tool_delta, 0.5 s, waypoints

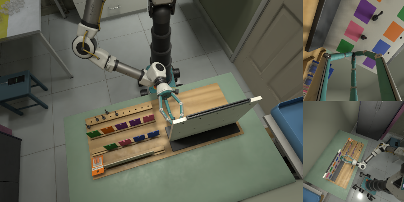R 81 755 261, 29 0 -96, 0 -100 0, 10, tips 0 -11 199, 11 6 199, -9 5 199. Base. Camera 889, -3 90 44, 100 4 0

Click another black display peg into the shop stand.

R500500509500500500490t500508497i486492494m512492495 B500500500
